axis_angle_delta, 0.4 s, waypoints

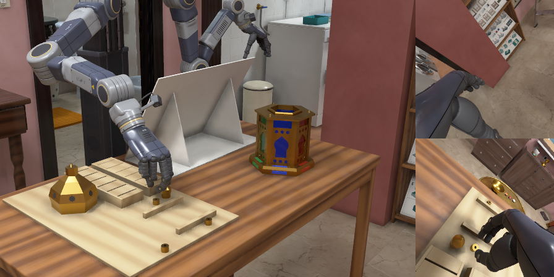R 535 -543 57, 0 0 -100, 98 -17 0, 19, tips 15 30 124, 24 64 125, 6 64 125, -10 40 66, -21 39 60. L 243 548 171, 0 0 -100, -50 -86 0, 96, tips 15 12 123, 21 -106 124, 4 -106 125, -13 -107 122, -28 -104 102. Base. Camera 1216 -1415 553, -50 80 -33, 85 53 1

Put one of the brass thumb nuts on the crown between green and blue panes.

right position: 0.1 -0.3 -3.4; rotation: -0.75 0.66 -0.02 0.2; gripper: 1.9; thumb: 0.0 0.0 0.0; index: 0.0 0.0 0.0; middle: 0.0 0.0 0.0; ring: 0.0 0.0 0.0; little: 0.0 0.0 0.0
left position: 0.0 0.0 0.0; rotation: -0.97 0.26 -0.05 0.1
